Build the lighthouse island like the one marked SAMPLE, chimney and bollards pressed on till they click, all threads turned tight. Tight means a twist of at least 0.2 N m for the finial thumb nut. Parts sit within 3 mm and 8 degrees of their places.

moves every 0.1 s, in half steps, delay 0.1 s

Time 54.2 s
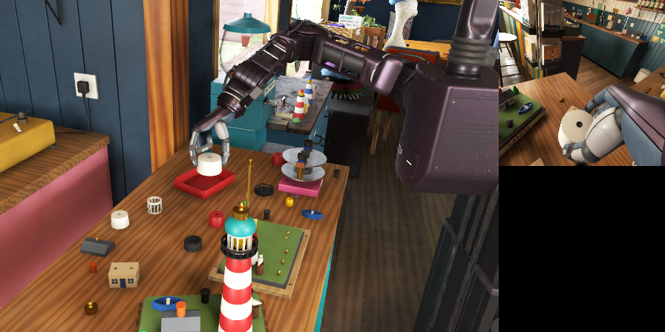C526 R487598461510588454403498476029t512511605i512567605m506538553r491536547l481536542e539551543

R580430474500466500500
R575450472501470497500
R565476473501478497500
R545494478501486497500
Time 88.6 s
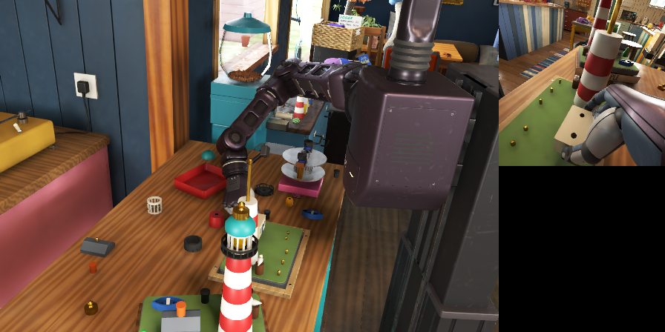C526 R511647476545588487471500404034t512508604i512571605m506538553r491536547l482535542e534578548

R501508497
hold
hold
hold
hold
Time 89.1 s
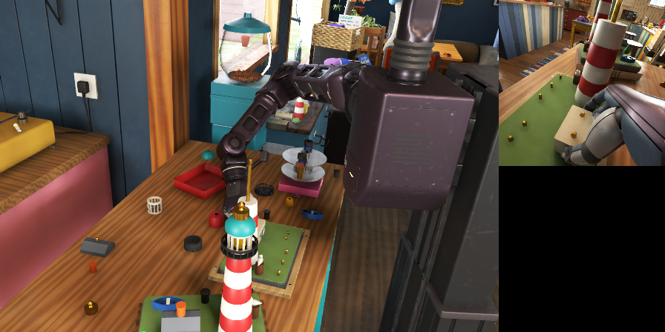C526 R511649476545588487471500404034t512508604i512571605m506538553r491536547l482535542e533579548

R499500498
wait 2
R499500498500502500500t501512499i501489499
Rt500504500i500496500
Rt500499500i500501500
R499496498t500497500i500503500
R492482501t500495500i500505500
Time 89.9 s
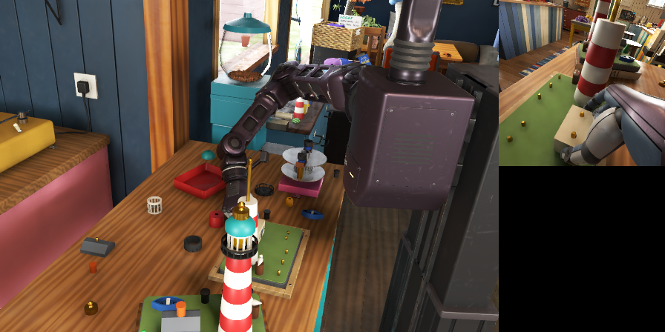C526 R510649476545588486470500405036t512506604i512572605m506538553r491536547l482535542e533579548

R484468503500502500500t500494500i500506500m500499504r500500503l500499503
R476464504500510500500i500504500m500498506r500499503
R469470502500518500500t500495500i500504500m500499506r500498506l501498505
R464478500500528500500t500495500i500504500m500500505r500500504l500499502
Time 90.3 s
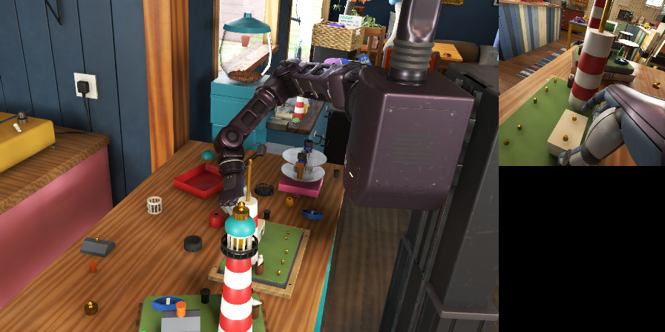C526 R507644477544588484466500406044t512500604i512578605m506536557r491535549l481534545e534576549

R459486497500536500500t500497500m499501504r500500503l501498503e506488504
R454492497501538502500r500500502l501499502e501488502
R452494496501538502500
R449496494500538500500r500500502l500500501
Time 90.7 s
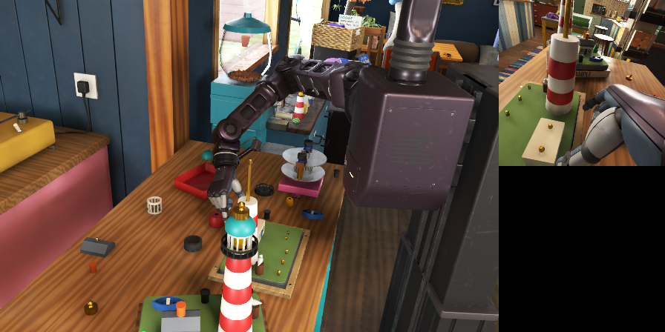C526 R498641477539588474445500417050t512496604i512582605m505537562r491534554l482532549e535574549

R442498492498540501500
R436500493500540500500r500500501l500500501
R433500491501538502500
R429500491501538502500
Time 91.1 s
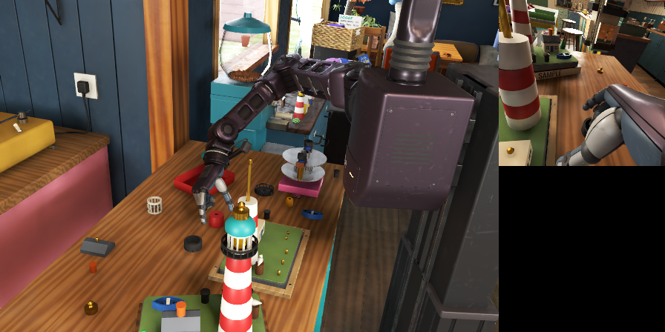C526 R487641476532588465427500432050t512496604i512582605m505537562r491534555l482532549e532574548

R423500491500540500500e456484477
R416500491500540500500e448474472
R412500490500540500500e443478465
R408500490502538499500e452500466
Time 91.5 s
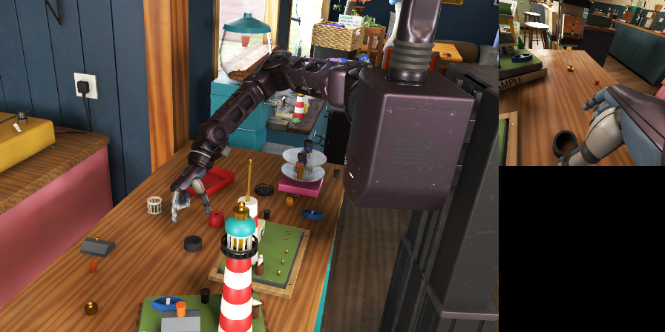C526 R469641473520588457410500457050t512496604i512582605m505537562r491534555l482532550e521570542

R404502491502540499500
R402504492500540500500
R404504493501540502500
R409506495501540502500
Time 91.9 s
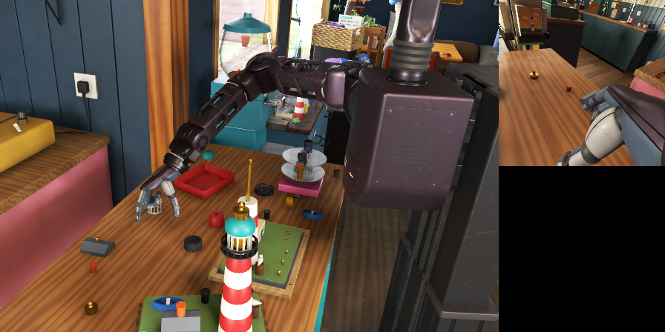C526 R449642472509588453402501482050t512496604i512582605m505537562r491534555l482532550e513574534

R415508498501542502500
R423510499501540502500
R434510500501538502500
R451510500501532502500
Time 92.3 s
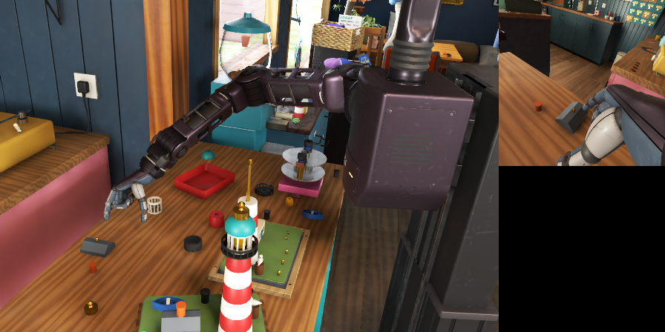C526 R434643471498588453400500505050t512496604i512582605m505537562r491534555l482532550e508579528

R468508500500526500500
R485506501502516499500
hold
hold
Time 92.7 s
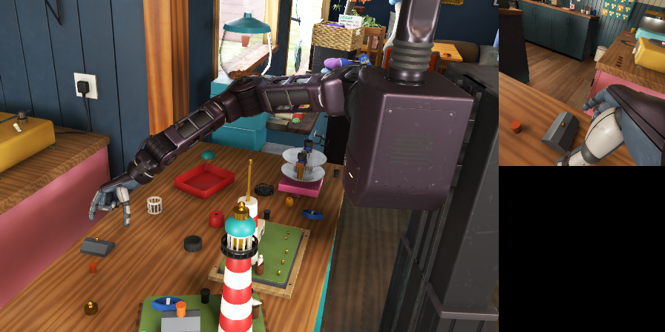C526 R426645471489588454403500523050t512496604i512582605m505537562r491534555l482532550e506584523

R502498499
hold
hold
R492510494
R482522491
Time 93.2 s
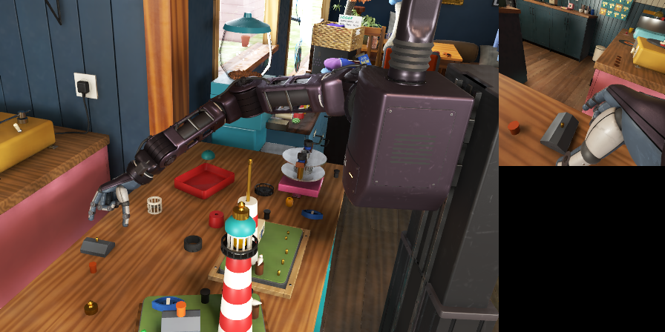C526 R426645471489588455403500524050t512496604i512582605m505537562r491534555l482532550e505584523

R478534484e482514466
R481536483e484516465
R487536481e486520467
R493532481e493522473
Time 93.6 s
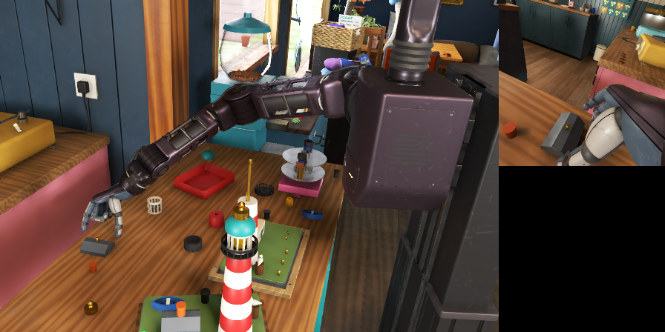C526 R422652469489588454403500523050t512496604i512582605m505537562r491534555l482532550e502587517

R498532482e493522475
R499526484
R500516489
hold
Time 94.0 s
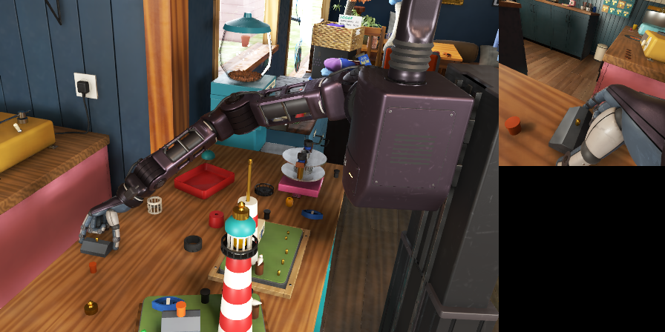C526 R421658466489588455403500523050t512496604i512582605m505537562r491534555l482532550e501591512

R501500497
Rt500505500i500494500
R501498497
Rt500505500i500495500
Rt500505500i500495500
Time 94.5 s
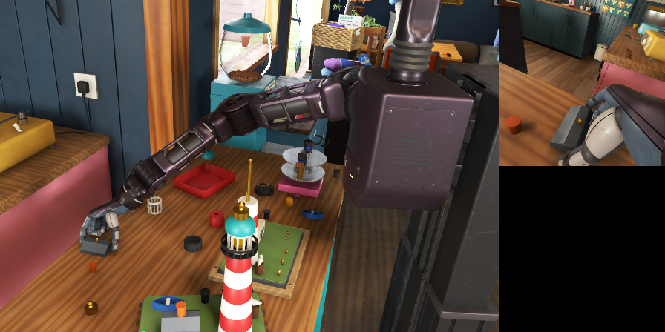C526 R421658465489588455403500523044t512500604i512577605m505537562r491534555l482532550e501592511

Rt500505500i500495500
Rt500502500i500499500
Rt501505500i501495500l500501500
Rt501511500i501488500m501500497r500500498l501501498
R502496499t501516500i501483500
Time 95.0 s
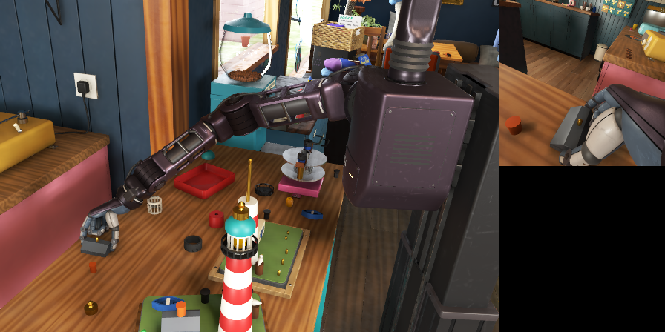C526 R421658465489588455403500523040t513503604i513575605m505537562r491534555l482533550e501591511

R504480499r500500498l501500498
R508462499500496500500t500517499i501484499m500500497r500500498l500500498
R526452502500486500500r500500498
R547452507500476500500t501517499m500500497r500500498l500500498
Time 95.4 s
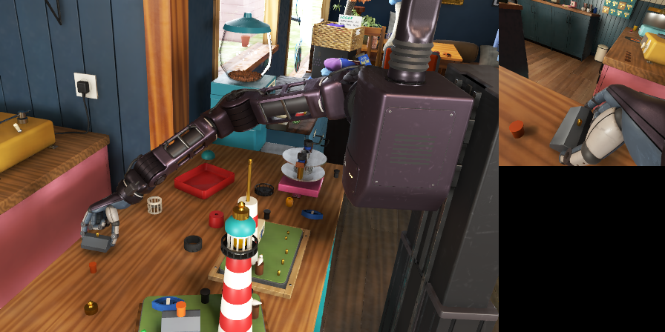C526 R422654465490588454402500522038t512504605i512573606m506537558r491534552l482533547e501590513

R565458509500468500500
R576466512500462500500m500500498r500500498l501501498e527448558
R584472509499460498500
R588476510499460498500m500500498r500500498l500501498
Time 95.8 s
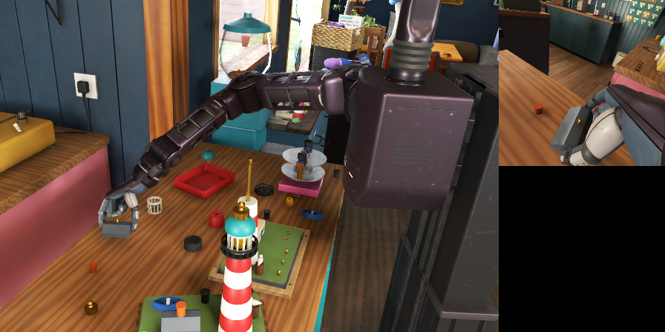C526 R437645468502588453400500496038t513504604i512573605m506537555r492534550l482534545e507578527

R594480510499460498500
R601482510499460498500m500501498r500501498
R605484510500462500500e546468548
R609484509500460500500
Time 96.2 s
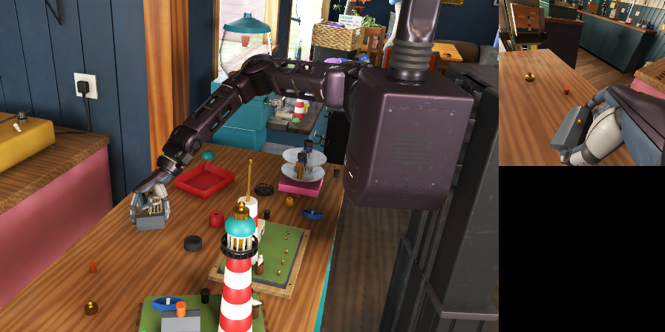C526 R453642471513588455404500473039t513504604i512573605m506537553r492535548l482534543e512572534

R610484506501460497500
R612486506501460497500
R612488506500460500500
R610490506500460500500
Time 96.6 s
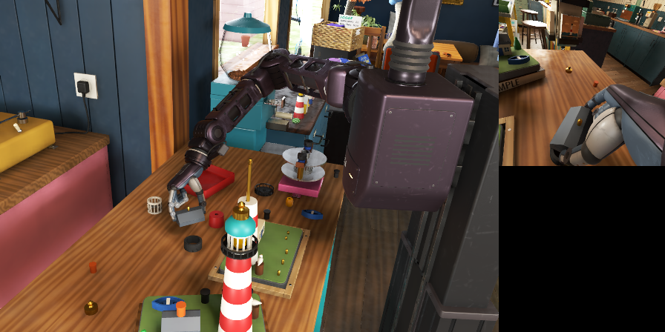C526 R475640473524589461414501449039t513504604i512573605m506538553r492535548l482534543e524571544

R601492505499460498500
R594494503499460498500e543500519
R584498503499460498500
R573500502500460500500
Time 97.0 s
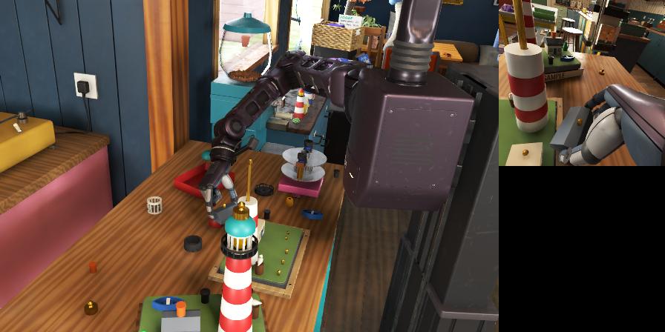C526 R497638475535589469433500426039t513504604i512573605m506538553r492535548l482534543e537571550

R561502500500462500500
R549502500500462500500
R540504499499462498500
R532506500499464498500
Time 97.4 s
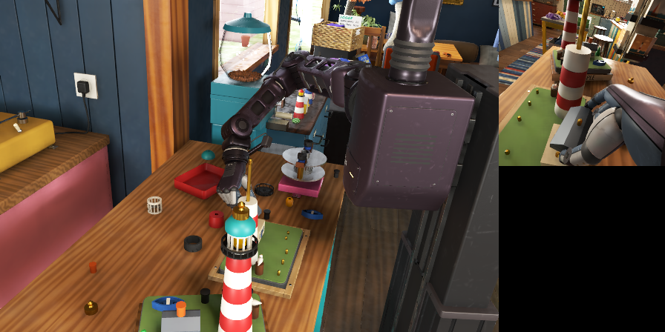C526 R507638476541589478452500412039t513504604i512573605m506538553r492535548l482534543e539572551

R521506499500470500500
R512504498500476500500
R508502497
hold
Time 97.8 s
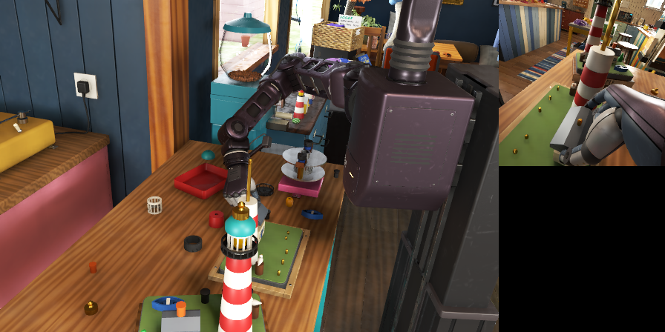C526 R511640476545588486471500404039t513504604i512573605m506538553r492535548l482534543e536574550

R502500499500500500500
hold
hold
R499504496
R499510496
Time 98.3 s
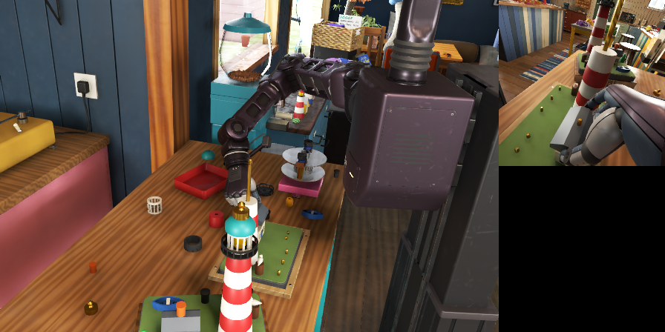C526 R511640476545588486471500404039t513504604i512573605m506538553r492535548l482534543e536574550

R499514496
R499514498
R501514497
R501512497
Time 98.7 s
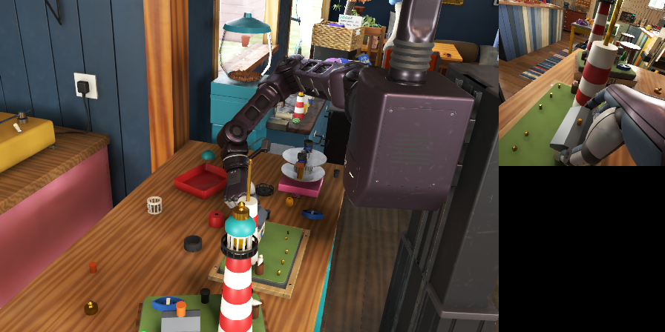C526 R511642476545588486471500404039t513504604i512573605m506538553r492535548l482534543e535575549

R501510497
R499508498
hold
hold
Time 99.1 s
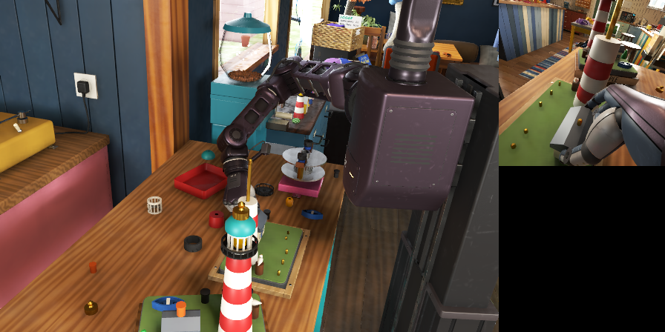C526 R511644476545588486471500404039t513504604i512573605m506538553r492535548l482534543e534576549

hold
Rt500508500i500492500
Rt500499500i500499500
Rt500498500i500502500
R499498498t500496500i500504500
R494482500t500495500i500507500m500499502r500500502l500500501
R484466503m500499506r500500503l500500503
R474456505501504502500t500498500i500503500m500498506r500499503l500499502e498480501
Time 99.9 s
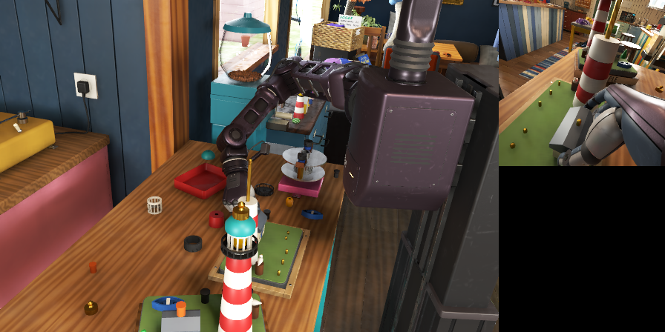C526 R510643476545588486471500404046t513499604i512578605m506538553r492535548l482534544e534576549

R466458501501508502500t500507500i500494500m500500507r500499506l500499506e496476501
R456470496501520504500t500513500i500488500
R448486491501530504500t500512500i500489500
R440498485504536505500t500511500i500489500
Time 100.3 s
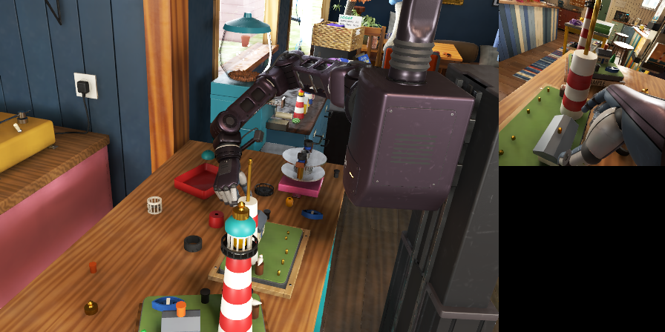C526 R502635477542589483462500408036t513506604i512573605m506537562r492534555l482533550e534572549

R436504480505538507500t500510500i500488500
R430506476505538507500t500499500i500498500
R429508472505538507500t500504499i501495499r500500499l501500499
R424510469505538507500t500502500i500497500r499500500l501500500e453486474
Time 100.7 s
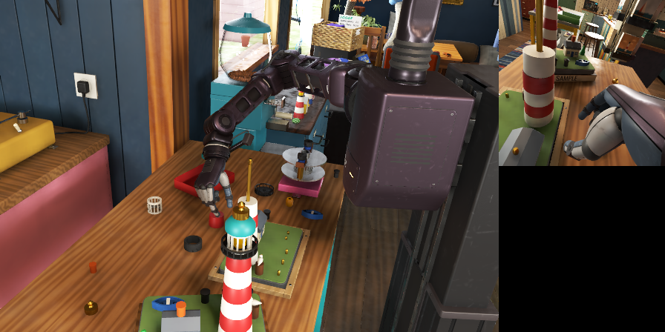C526 R490636473534591476442500418022t513515605i512563606m506537562r492534555l482533550e530571547

R417512468506540504500t500504500r500500501
R412510465506540504500t500504500r500500501
R408510462506540504500t500505499i500495499r500500499
R405510459506538506500t500502500i500499500r500500499
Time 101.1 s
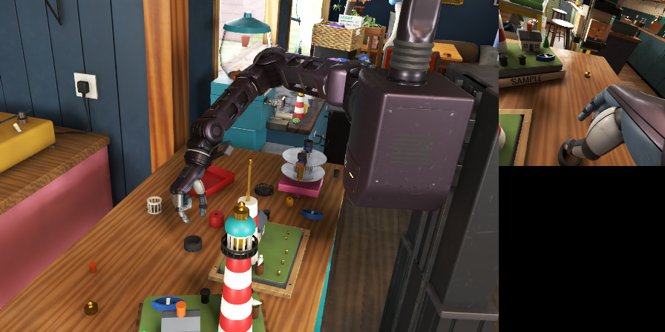C526 R473638467524593472422501437018t513517604i513560606m506537562r492534556l482533550e519569540

R405512457508538506500
R403512458508540504500
R403514458508540504500
R408514462508540504500
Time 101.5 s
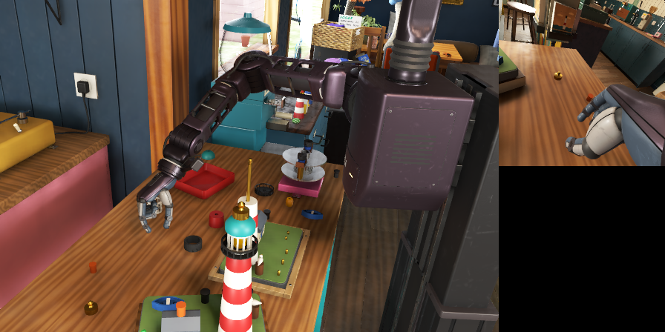C526 R454641458514595471409501459016t513519604i513559605m506537562r492534555l482533550e506570528

R414516464508540504500
R422518466508540504500
R434518470508538504500
R450516477508534504500e478520442
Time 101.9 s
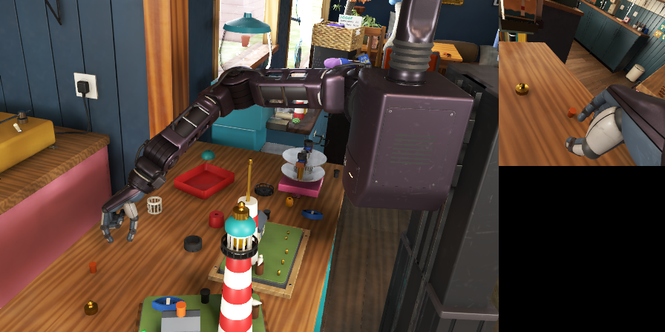C526 R434645450504596473401501488016t513519604i513559606m506537562r492534555l482533550e497579511

R468514486505526502500e482512453
R485508493e491506475
R495502498503506501500e496506489
hold
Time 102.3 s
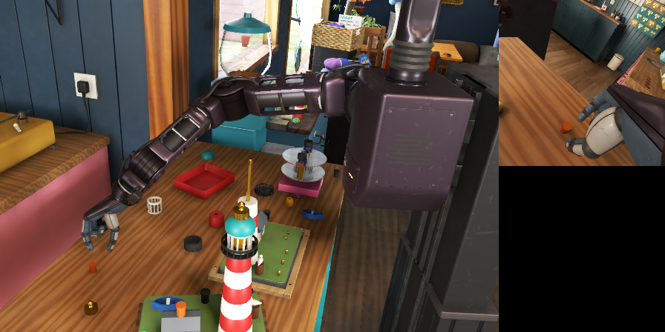C526 R428647448499597475400500502016t513519604i513559606m506537562r492534555l482533550e495580505

hold
hold
R503500497
R501502497
R494512496
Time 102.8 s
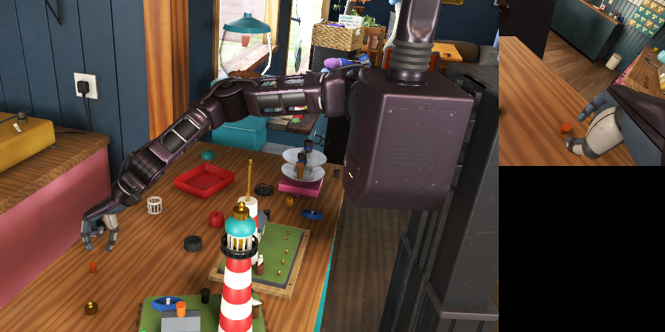C526 R428647448499597476400499503016t513519604i513559606m506537562r492534555l482533550e495580505

R487524492
R483536489
R487538488
R494538489
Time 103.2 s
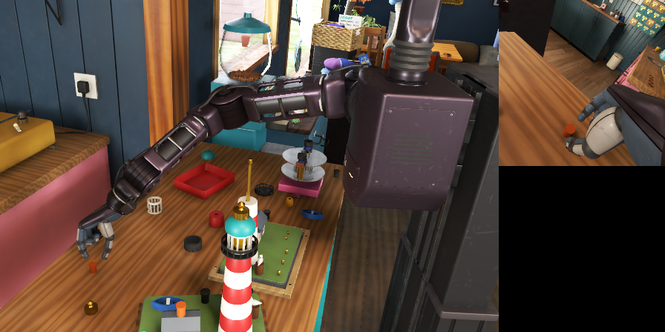C526 R425652447499597476400500503016t513519604i513559606m506537562r492534555l482533550e494583501

R497532491500500500500
R500518494
R501506496
hold
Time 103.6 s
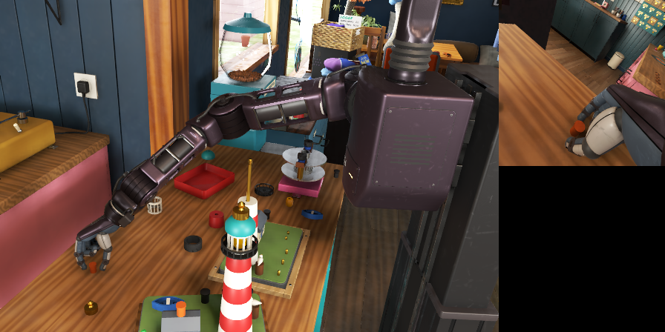C526 R424658445499597476400500503016t513519604i513559606m506537562r492534555l482533550e494588497

Rt500504500i500494500
hold
Rt500504500i501494500
Rt500504500i501494500
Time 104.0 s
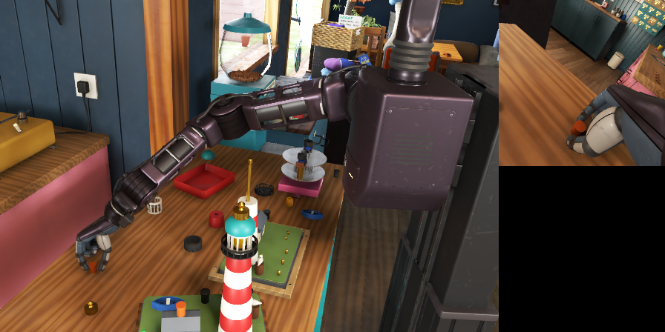C526 R424658445499597476400500503010t513523604i513554606m506537562r492534555l482533550e494588496

Rt500504500i501494500
Ri500494500
Rt500504500i501494500
Rt500504499i501494498l500500499
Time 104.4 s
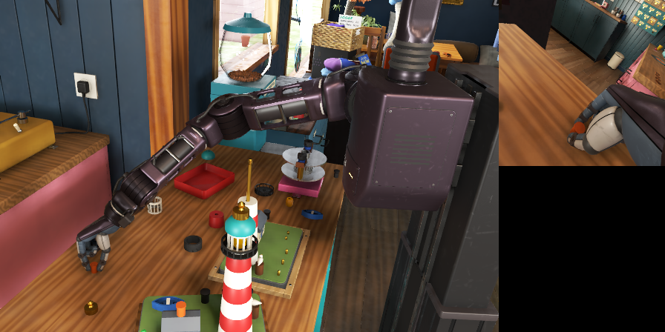C526 R424658445499597476400500503005t513525605i513549607m506537562r492534555l482533550e494588496

Rt501509497i502491496m500500498r500500498l500500498
Rt501511496i502490495m500500497
R504496499t501513496i501489496r500500498l501500498
R504480499m500500497r500500498l501500498
